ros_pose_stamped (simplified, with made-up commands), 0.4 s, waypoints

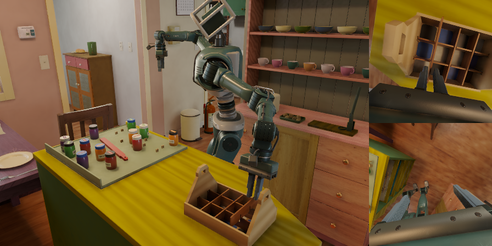R 399 -310 302, 0 0 -100, 0 -100 0, 110. L -81 800 87, 12 17 -98, 80 -60 -1, 14. Base. Camera 54 1612 624, 9 -93 -34, -100 -10 -1
right_pose: {position: {x: 0.3992, y: -0.3096, z: 0.3017}, orientation: {x: -1.000, y: 0.000, z: 0.000, w: 0.000}}
right_gripper: {position: 0.1100}
left_pose: {position: {x: -0.0808, y: 0.7997, z: 0.0869}, orientation: {x: -0.888, y: -0.447, z: -0.091, w: 0.052}}
left_gripper: {position: 0.0141}
base: {forward: 0.0000, left: 0.0000, turn_left: 0.000}

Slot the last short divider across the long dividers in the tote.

right_pose: {position: {x: 0.3991, y: -0.3097, z: 0.3013}, orientation: {x: -1.000, y: 0.000, z: 0.000, w: 0.000}}
left_pose: {position: {x: -0.0524, y: 0.8322, z: 0.1033}, orientation: {x: -0.887, y: -0.450, z: -0.079, w: 0.075}}
left_gripper: {position: 0.0000}
base: {forward: 0.0000, left: -0.0001, turn_left: 0.000}
